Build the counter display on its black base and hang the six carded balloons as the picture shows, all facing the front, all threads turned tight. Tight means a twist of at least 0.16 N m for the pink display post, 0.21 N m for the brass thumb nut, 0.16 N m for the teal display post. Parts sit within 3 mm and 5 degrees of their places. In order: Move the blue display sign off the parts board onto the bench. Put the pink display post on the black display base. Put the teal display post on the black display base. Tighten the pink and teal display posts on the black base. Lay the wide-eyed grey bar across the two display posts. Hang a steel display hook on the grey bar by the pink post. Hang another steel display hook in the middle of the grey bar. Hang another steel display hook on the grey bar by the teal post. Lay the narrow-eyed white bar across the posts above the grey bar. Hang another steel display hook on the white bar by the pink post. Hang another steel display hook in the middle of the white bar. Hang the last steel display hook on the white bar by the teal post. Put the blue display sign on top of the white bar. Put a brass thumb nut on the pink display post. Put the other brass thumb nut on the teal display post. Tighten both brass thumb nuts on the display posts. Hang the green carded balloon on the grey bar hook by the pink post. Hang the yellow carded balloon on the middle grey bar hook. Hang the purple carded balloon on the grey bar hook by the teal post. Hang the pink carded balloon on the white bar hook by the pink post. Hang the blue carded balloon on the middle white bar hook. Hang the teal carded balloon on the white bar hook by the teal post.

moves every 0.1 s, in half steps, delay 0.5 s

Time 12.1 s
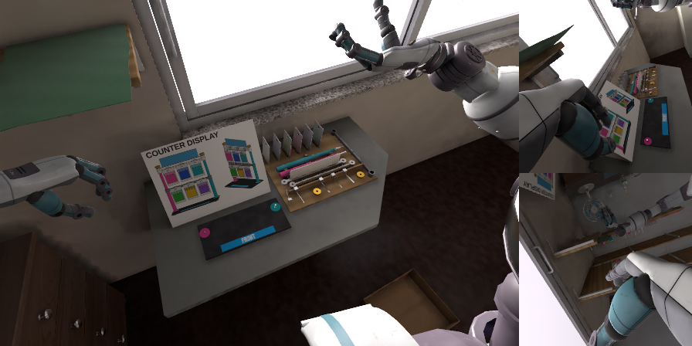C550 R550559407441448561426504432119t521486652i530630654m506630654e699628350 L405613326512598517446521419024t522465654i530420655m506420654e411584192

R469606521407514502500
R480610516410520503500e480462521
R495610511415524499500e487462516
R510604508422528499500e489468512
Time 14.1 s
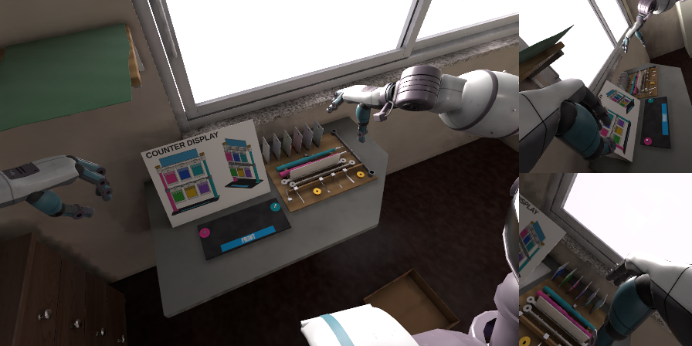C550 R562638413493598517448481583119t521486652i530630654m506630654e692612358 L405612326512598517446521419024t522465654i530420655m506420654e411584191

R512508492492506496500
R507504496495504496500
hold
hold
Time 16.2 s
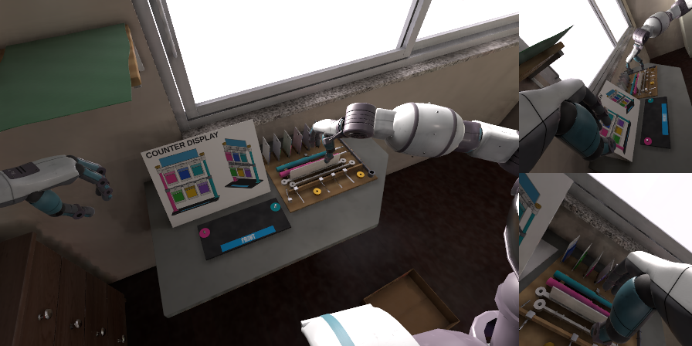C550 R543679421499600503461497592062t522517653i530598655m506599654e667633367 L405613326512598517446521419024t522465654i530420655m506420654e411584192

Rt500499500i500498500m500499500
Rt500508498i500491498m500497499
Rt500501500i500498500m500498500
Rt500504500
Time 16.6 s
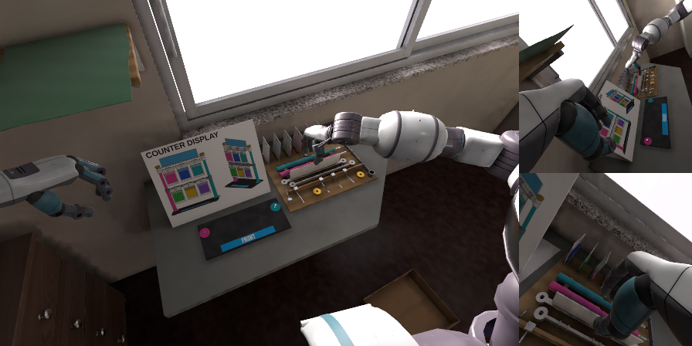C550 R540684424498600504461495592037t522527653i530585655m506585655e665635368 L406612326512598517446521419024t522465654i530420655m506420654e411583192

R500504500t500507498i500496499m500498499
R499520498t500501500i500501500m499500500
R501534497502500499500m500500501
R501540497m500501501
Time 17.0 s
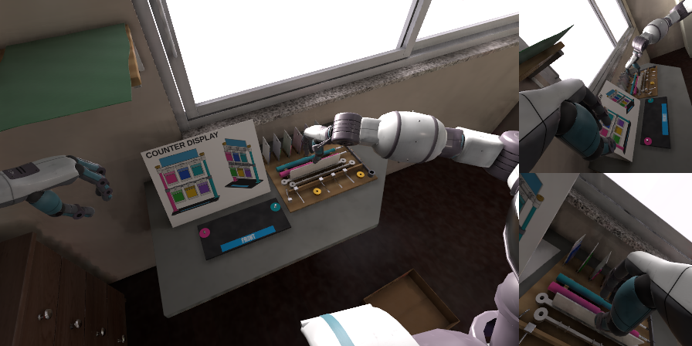C550 R539684424498600504461495592024t522534653i530577654m506580654e665635368 L405613326512598517446521419024t522465654i530420655m506420654e411583191

R499536498
R500534500
R500534500e499510496
R502536499e502510496
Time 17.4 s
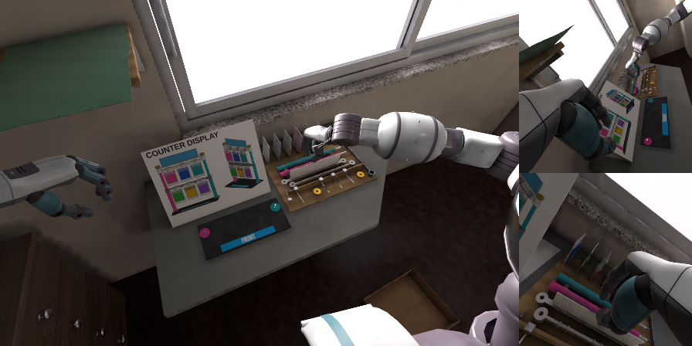C550 R539687423498600505461495592019t522538652i530576654m506579654e665637367 L405612326512598517446521419024t522465654i530420655m506420654e411583191

R500530500
R502520499
hold
hold
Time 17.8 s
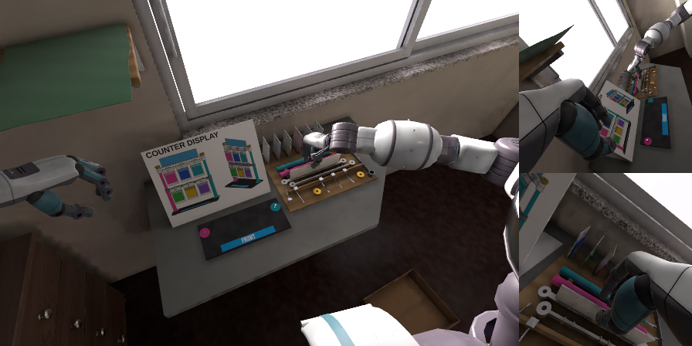C550 R539694423498600505461495592023t522536653i530579654m506579655e664640366 L405612326512598517446521419024t522465654i530420655m506420654e411583191

Rt500502500i500498500m500497500
Rt500505500i500495500m500494500
hold
Rt500504500i500495500m500494500
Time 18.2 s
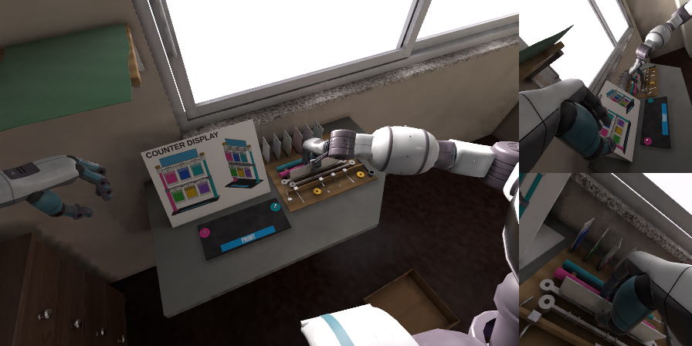C550 R539699423498600505461495592023t522536653i530579654m506579655e664642365 L405612326512598517446521419024t522465654i530420655m506420654e411584192

Rt500504500i500495500m500494500
Ri500495500m500494500
Rt500504500i500495500m500494499
Rt500504500i500495500m500495499
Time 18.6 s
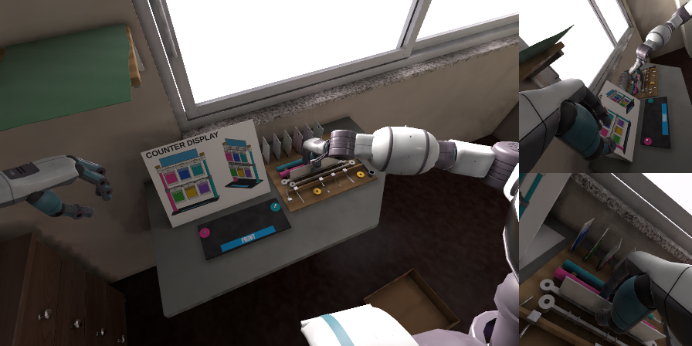C550 R539699423498600505461495592015t522540653i530575655m506574655e664642365 L405613326512598517446521419024t522465654i530420655m506420654e411584192

Rt500504500i500495500m500497500
Rt500501500i500499500m500499500
Rt500509497i500495497m500497498
Rt502518493i500490495m501494496
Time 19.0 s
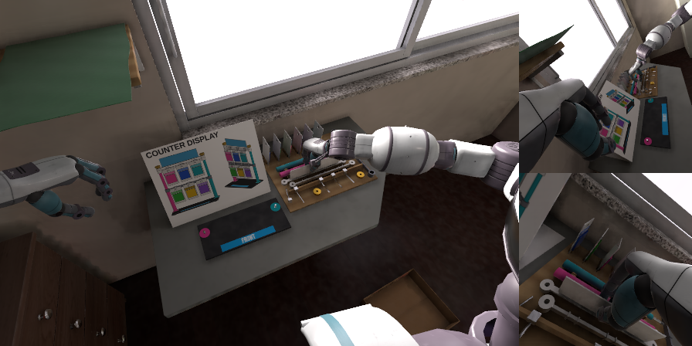C550 R539699423498600505461494592006t522543653i530570655m506568655e664642365 L405612326512598517446521419024t522465654i530420655m506420654e411584192

R500498500t502522491i499487494m501492496
R498482501
R498464501i499486494m500492496
R500454500
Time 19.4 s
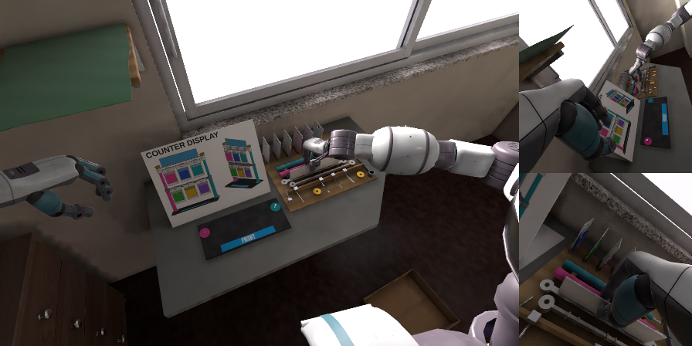C550 R539699423498600505461494592000t522546653i530566655m506566655e664642365 L405612326512598517446521419024t522465654i530420655m506420654e411584192

R502456499
R500456500e503476508
R498460501e501476509
R498470501e503482505
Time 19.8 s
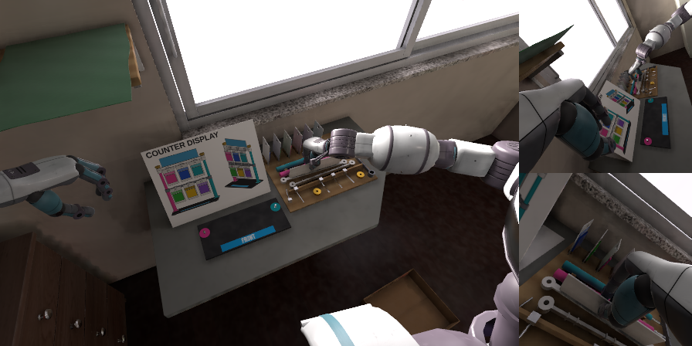C550 R539696423498600505461494592000t522548652i529566654m506565654e664641366 L405613326512598517446521419024t522465654i530420655m506420654e411584192

R500486500
hold
hold
hold
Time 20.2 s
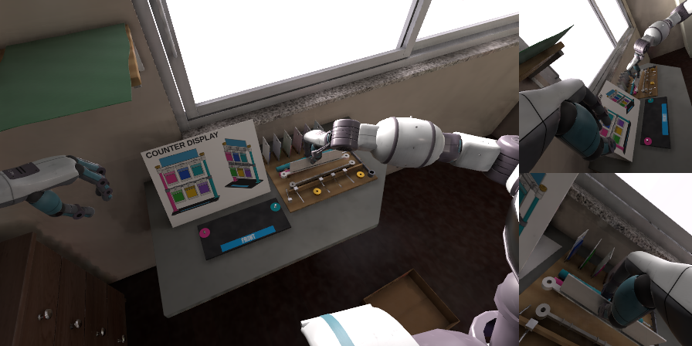C550 R539687423498600506461494592000t522548652i529566654m506565654e665636367 L406612326512598517446521419024t522465654i530420655m506420654e411584192

R503498501500502500500
R520496508500508500500
R540492516500516500500
R567490527500526500500
R586490534500534500500e539492486
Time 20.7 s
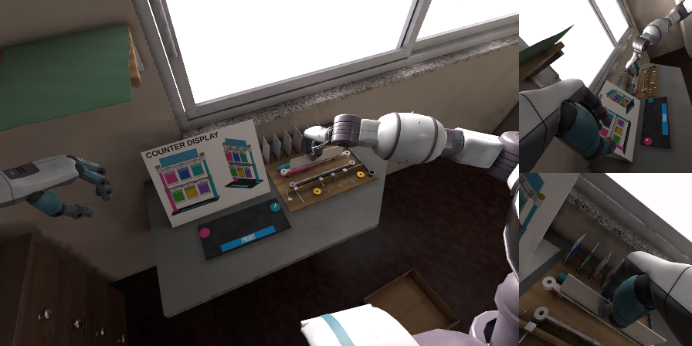C550 R539685423498600505461495592000t522548652i529566654m506565654e665635368 L405613326512598517446521419024t522465654i530420655m506420654e411583191

R594490536502538499500e543488485
R590490533502538499500e536492485
R585494529500538500500e530494487
R582496529500538500500e525494488
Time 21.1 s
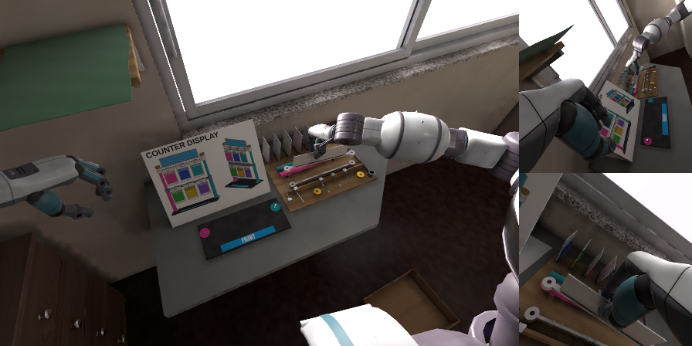C550 R547684426498600505471494596000t522548652i529566654m506565654e668635366 L405613326512598517446521419024t522465654i530420655m506420654e411583191

R578500530501538497500e516498492
R573502530501540497500e513498494
R568506529501540497500e505500497
R563506530502538499500e502502499
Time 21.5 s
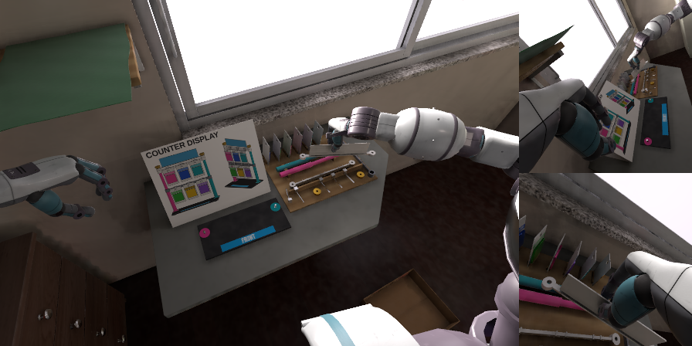C550 R565682434499600506498494600000t522548652i529566654m505565654e677634363 L406612326512598517446521419024t522465654i530420655m506420654e411584191

R556508530500538500500e496504501
R555512531499538498500e491506504
R547510534501538497500e481506508
R542516534501538497500e478508510
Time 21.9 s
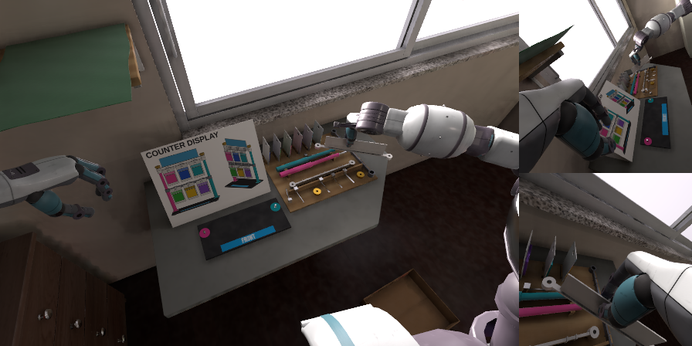C550 R581682440501600506525494597000t522548652i529566654m505565654e680633361 L406612326512598517446521419024t522465654i530420655m506420654e411583191

R535516537502538499500
R534518540502538499500
R528518541501538497500
R525522544499538498500
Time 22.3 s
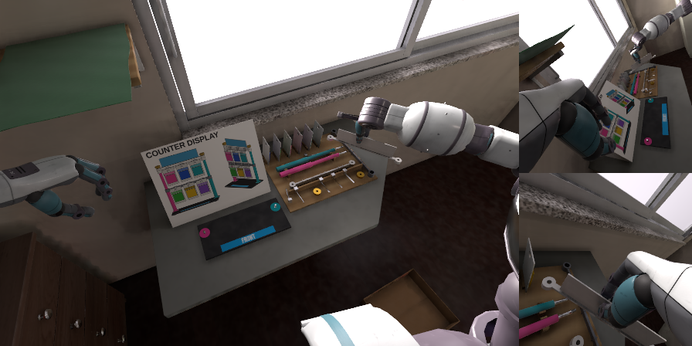C550 R593685446502600505550495586000t522548652i529566654m505565654e679635361 L406613326512598517446521419024t522465654i530420655m506420654e411583191

R518522548500538500500
R515524550502538499500e436504524
R510524551501538497500
R507524553501538497500
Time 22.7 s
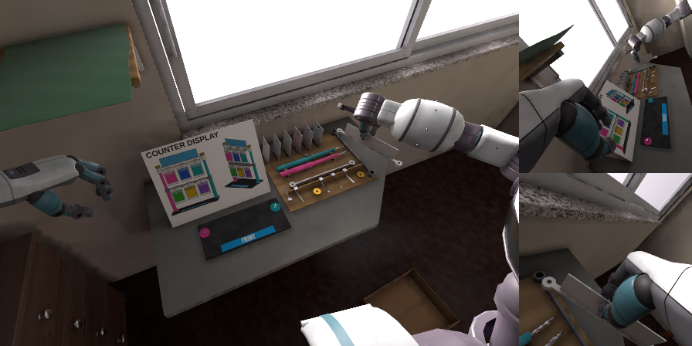C550 R599688453503600505569494572000t522548652i529566654m505565654e675636363 L405612326512598517446521419024t522465654i530420655m506420654e411584192

R502520547502530499500
R500514536503522498500
R500508522503514498500
R500504510
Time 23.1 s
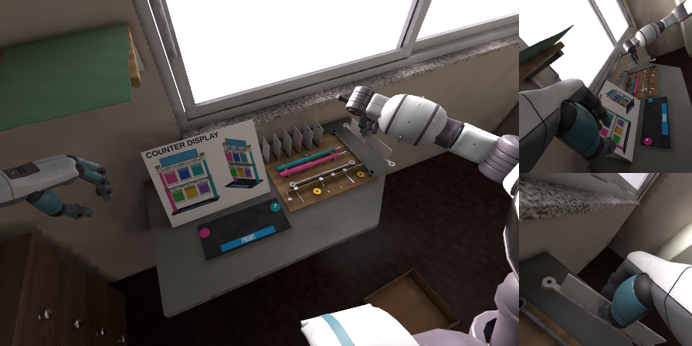C550 R603693464504600502588495547000t522548652i529566654m505565654e660638368 L406612326512598517446521419024t522465654i530420655m506420654e411583192

hold
hold
hold
hold
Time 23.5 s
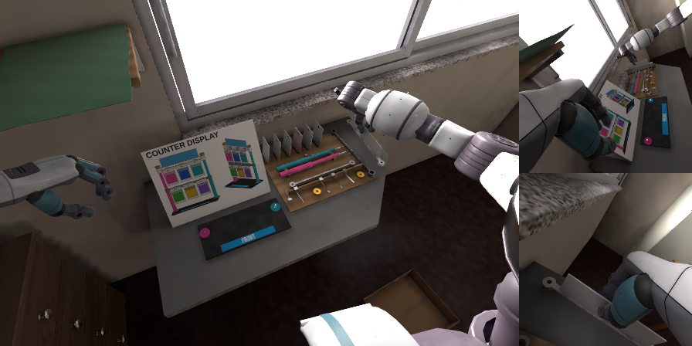C550 R604696472505600502595494531000t522548652i529566654m505565654e647639372 L405613326512598517446521419024t522465654i530420655m506420654e411583192

R500510500499500498500
R497518499498498497500
R497522499t501520493i500487495m501492496
R498518501501498497500
R502514499
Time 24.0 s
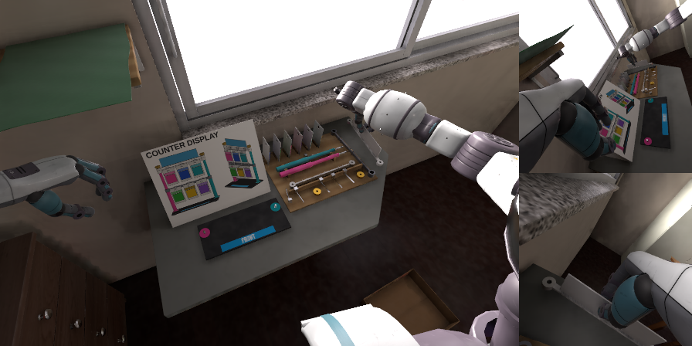C550 R604697472506600502595494531000t522548652i529566654m505565654e647639372 L405612326512598517446521419024t522465654i530420655m506420654e411583191

R500512500
hold
Rt500515494i500490496m500494497
Rt500505498i500497499m500498499
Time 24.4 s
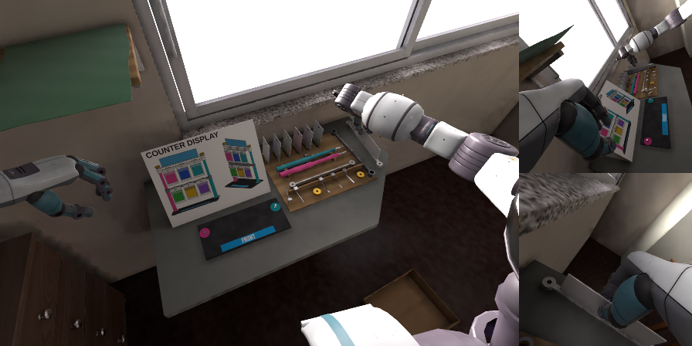C550 R604700472507600501595493532000t522548652i529566654m506565654e645640372 L405613326512598517446521419024t522465654i530420655m506420654e411583191

R500502500t500499500i500501500m500501500
hold
Ri500501500m500501500
Rt500499500i500501500m500501500
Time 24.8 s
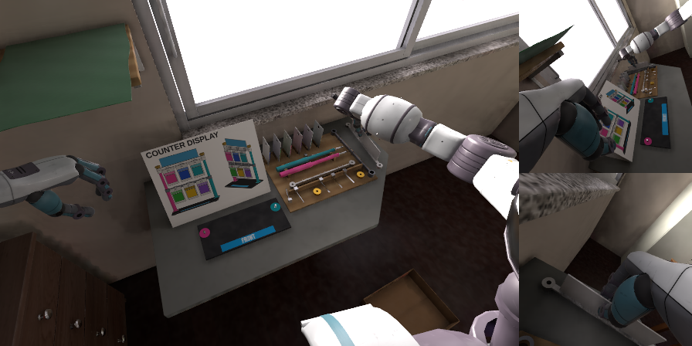C550 R604702472508600502594492532000t522548653i530566654m506565654e645641371 L405612326512598517446521419024t522465654i530420655m506420654e411583191

Rt500497500i500503500m500503500
Rt500493500i500509500m500509500
Rt500490500i500511500m500512500
Rt500493500i500508500m500509500
Rt500497500
hold
R500496500
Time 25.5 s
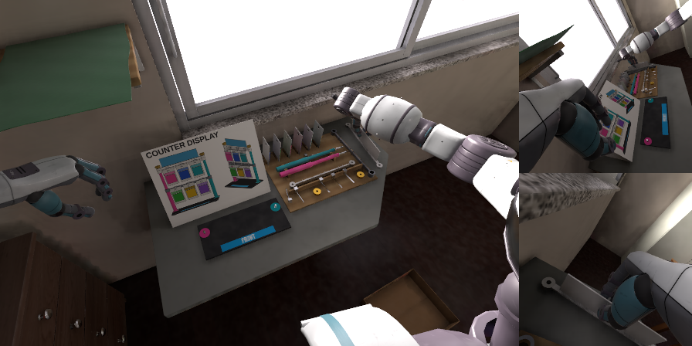C550 R604702472508600502594492532007t522543653i530571654m506570654e645641371 L405613326512598517446521419024t522465654i530420655m506420654e411583191

R500478500
R500458500t500501500i500499500m500499500e512476507
R496448498500496500500m501500500
R493452493499490498500t500509498i500495499m500498499
R482464488501478497500t500502500i500499500m500499500
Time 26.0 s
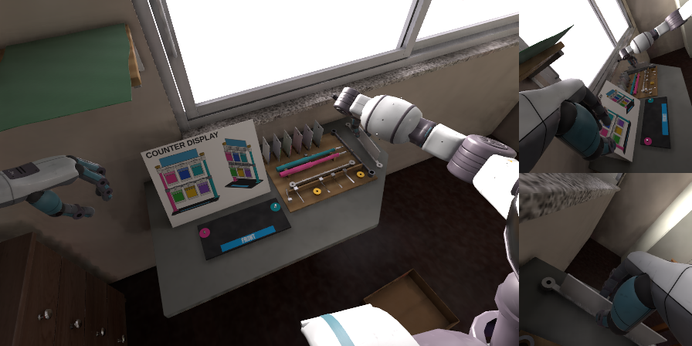C550 R604702472508600502594492532022t522536653i530579654m506579654e645641371 L405612326512598517446521419024t522465654i530420655m506420654e411583191

R475474481502468496500t500505499i500497499m500498500
R470486474503464493500t500496501i500502501m500500501
R465488470504462495500t500502500i500498500m500499500
R464492469502462496500t501509498i500494499m500497499e541494489
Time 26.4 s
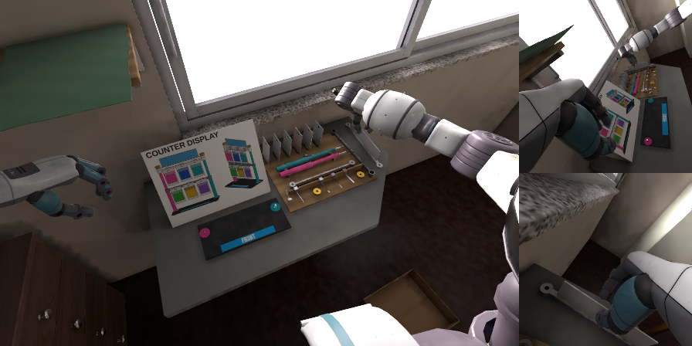C550 R603694472508600502594492534021t522537653i530578654m506578654e648637372 L405613326512598517446521419024t522465654i530420655m506420654e411584192

R462494465502462496500t500498501i500501500m500501500e541492489
R461496464502462496500m500501500
R458500463503462498500m500502501
R455502463503462498500 L500500500
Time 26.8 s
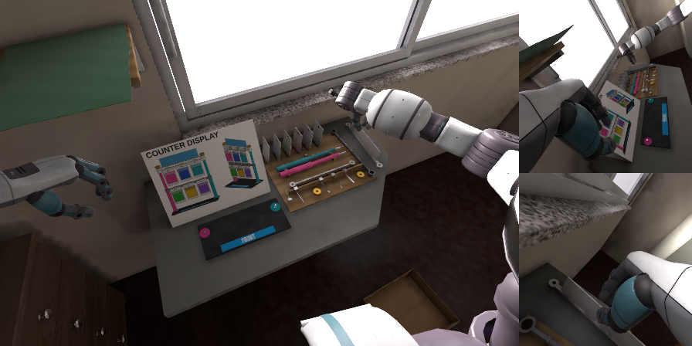C550 R598689468511599506584487553016t522541652i530576654m506577654e656636370 L406612326512598517446521419024t522465654i530420655m506420654e411584191

R454504461505460497500
R453508459506460498500e530498487
R453510459504462499500e528498488
R452512460504462499500e524500489
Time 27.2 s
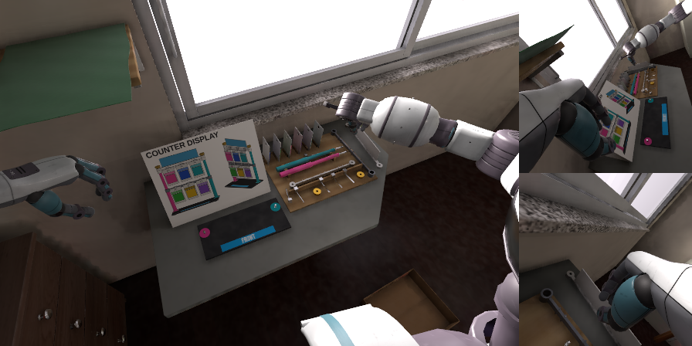C550 R590688461512599512565483574016t522540653i530576654m506577654e663635368 L405613326512598517446521419024t522465654i530420655m506420654e411584192

R450516461504462499500e522506490
R448514463506462501500e519504489
R450518461506462501500e519506489
R449516464506460501500e517504489
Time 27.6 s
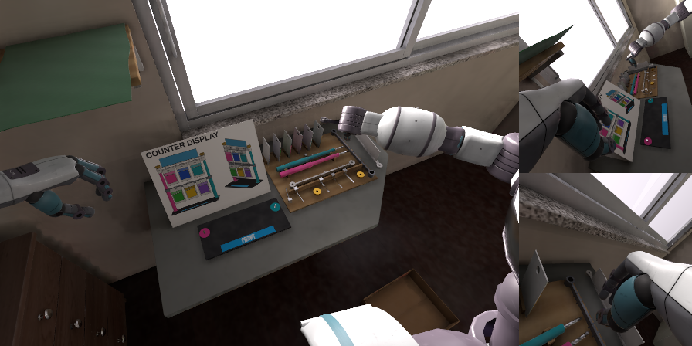C550 R581689453510598519542478588019t521539653i530577654m506578655e669635366 L405612326512598517446521419024t522465654i530420655m506420654e411583191

R449522467506460501500e515508490
R447518471506462501500e512506492
R448522473506462501500e510506493
R447520475505460504500e510506493
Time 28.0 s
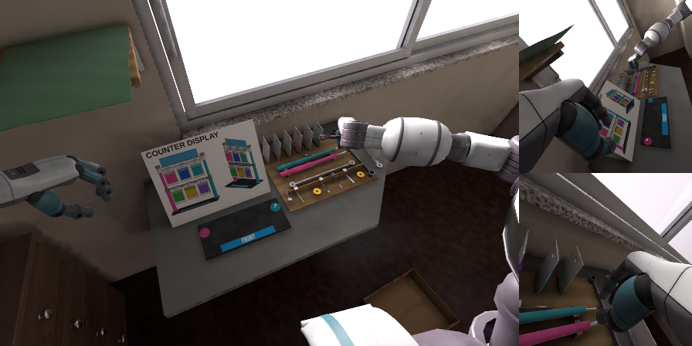C550 R570691445505597525517474595019t521539653i530577654m506578655e672636364 L405613326512598517446521419024t522465654i530420655m506420654e411583191

R451520480505462504500e510506493
R460520484505468504500e507504496
R472514490502476503500
R483508497501486502500
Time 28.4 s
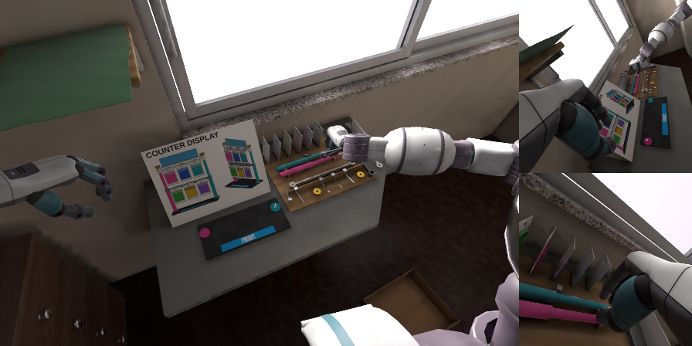C550 R559695438498595530490470595019t521539653i530577654m506578655e674637363 L406613326512598517446521419024t522465654i530420655m506420654e411583191

R491504501501494502500
hold
R500502500
hold
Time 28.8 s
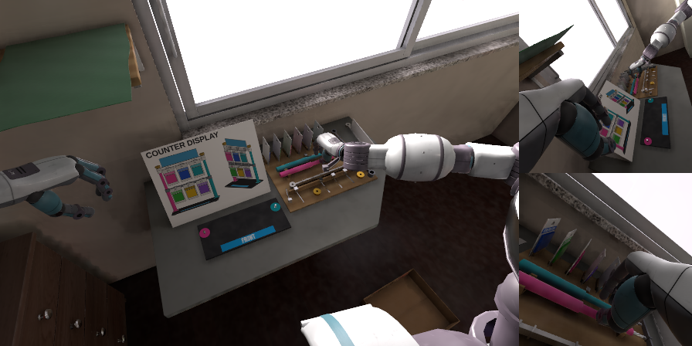C550 R549699434490594532468466588019t521539653i530577654m506578655e675638362 L405613326512598517446521419024t522465654i530420655m506420654e411584191

hold
R501512502498498501500
R501524502
R503530501
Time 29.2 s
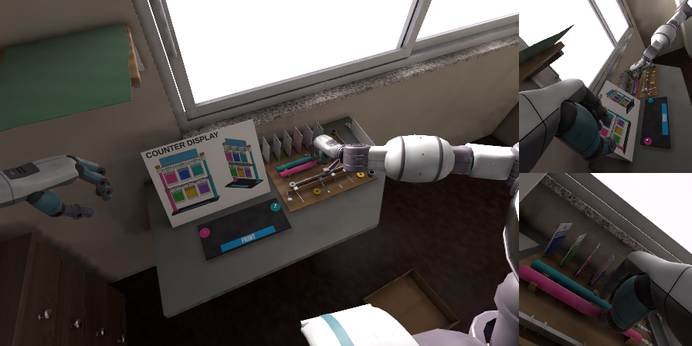C550 R547700434488594532464466587019t521539653i530577654m506578655e675638362 L405613326512598517446521419024t522465654i530420655m506420654e411583191

R499524498
R500518500501500502500
R500516500
R503512501
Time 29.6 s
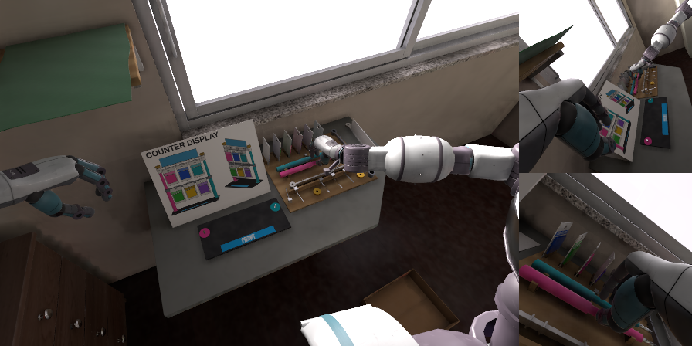C550 R547702434487594531464466587019t521539653i530577654m506578655e675640361 L405613326512598517446521419024t522465654i530420655m506420654e411583191

hold
R500502500
Rt500502500i500499500m500498500
Rt500505500i500496500m500495500
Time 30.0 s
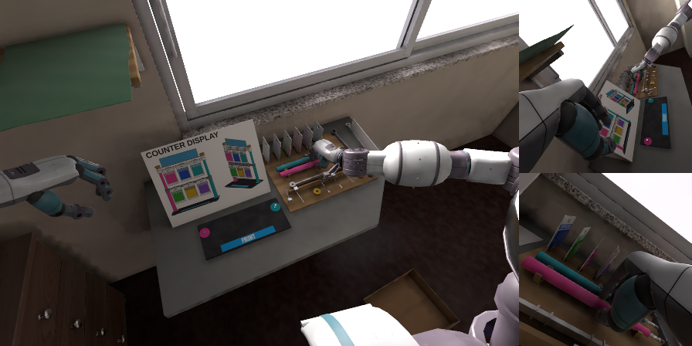C550 R547706434486594531464466587019t521539653i530577654m506578655e675642360 L405613326512598517446521419024t522465654i530420655m506420654e411583191

Rm500495500
Rt500505500i500501500m500500499
R500502500t500505499i500497499m500498499
Rt501516494i499490496m500494497
Rt503525490i499482494m500489496
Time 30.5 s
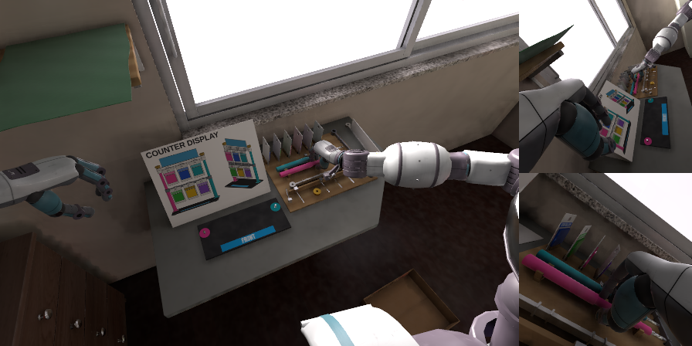C550 R547707434486594532464466587015t522541653i530576655m506576655e675643360 L405613326512598517446521419024t522465654i530420655m506420654e411583191

Rt503527489i499481493m501489495
R500498500m501489495
R500490500
R500480500e502484506
R500474500m500489496
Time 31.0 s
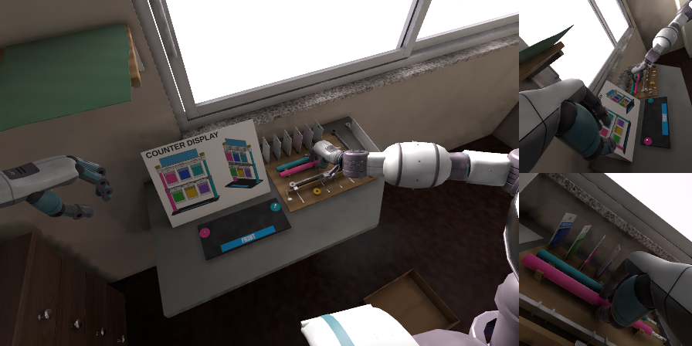C550 R547707434486594532464466587011t522544653i530575654m506575655e675643360 L405613326512598517446521419024t522465654i530420655m506420654e411584191

R500474500
R500476500
R500474500
R500484500
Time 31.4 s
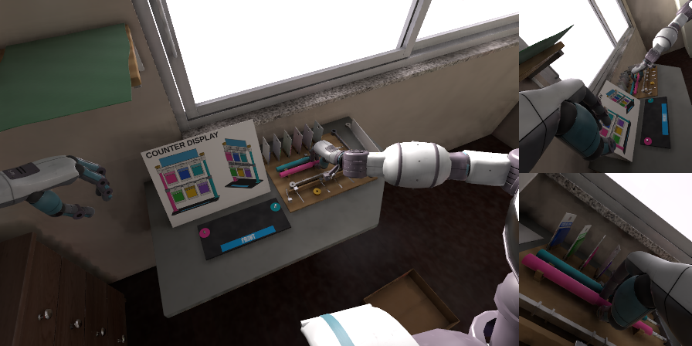C550 R547706434486594532464466587010t522544653i529574654m506575654e675642361 L405613326512598517446521419024t522465654i530420655m506420654e411584192

hold
hold
hold
R490486482505496497500
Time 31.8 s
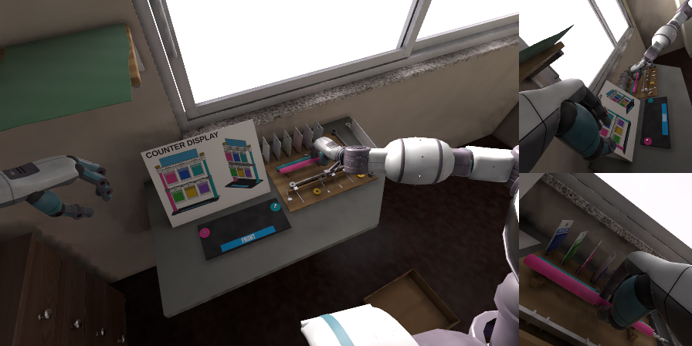C550 R548701434486594532464465587010t522544653i529574654m505574654e676639361 L405613326512598517446521419024t522465654i530420655m506420654e411584191

R480470463512492492500
R467450440519488485500e489484512
R456440428525484480500e481478518
R447438422527482479500e467480522
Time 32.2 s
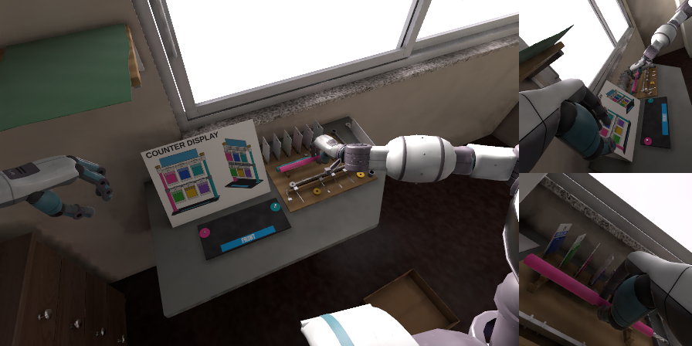C550 R547700434486594532464466587010t522544653i529574654m505574654e676639361 L405613326512598517446521419024t522465654i530420655m506420654e411584191

R442442425527482479500e456484525
R437446429526482478500e444486528
R432448432528482477500e434484530
R428452433529482478500e425484531
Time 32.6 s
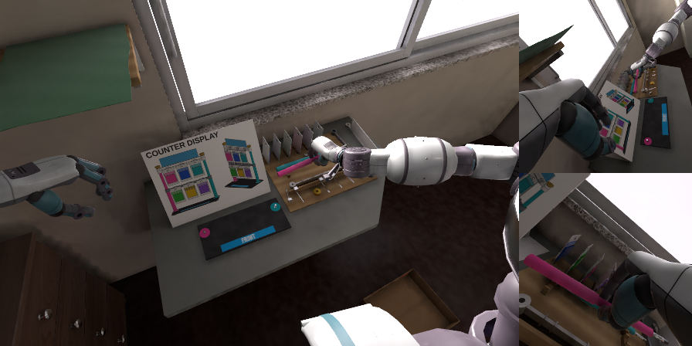C550 R542691424492590542454459578010t522544653i529574654m505574654e674636363 L406612326512598517446521419024t522465654i530420655m506420654e411584192

R425454435527482479500e419482530
R423460439527484479500e412482530
R418462442527484479500e405480528
R416468443527482479500e400480524
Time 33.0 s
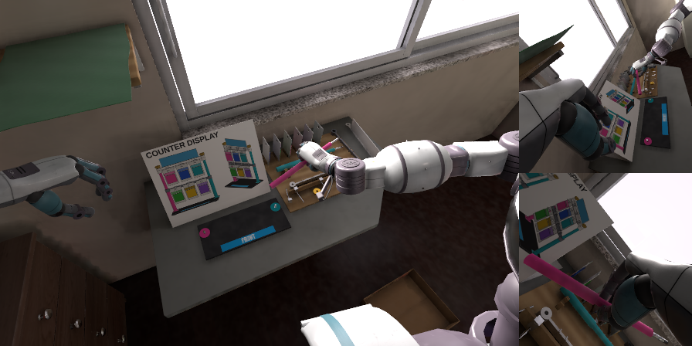C550 R530679410498581559438453563010t522544653i529574654m505574654e664633369 L406613326512598517446521419024t522465654i530420655m506420654e411583192

R413468446527482479500e398476521
R411476444526482478500e395476516
R408476446527482479500e393474509
R407480447527482479500e392474505
